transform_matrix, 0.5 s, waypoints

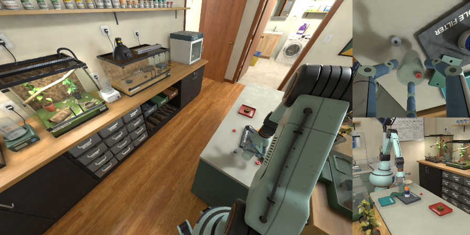R 217 -413 88, 0 2 -100, -47 -88 -1, 64, tips 0 -40 146, 35 20 146, -35 20 146. Base. Camera 48 176 739, 66 -29 -69, -41 -91 0
matrix: 0.882 -0.472 -0.003 0.217 -0.472 -0.882 0.018 -0.413 -0.011 -0.015 -1.000 0.088; gripper: 0.064; thumb: 0.000 -0.040 0.146; index: 0.035 0.020 0.146; middle: -0.035 0.020 0.146
base: 0.000 0.000 0.000

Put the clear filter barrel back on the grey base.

matrix: 0.890 -0.456 -0.003 0.217 -0.456 -0.890 0.018 -0.413 -0.011 -0.015 -1.000 0.087; gripper: 0.040; thumb: 0.000 -0.028 0.145; index: 0.021 0.012 0.144; middle: -0.021 0.012 0.144
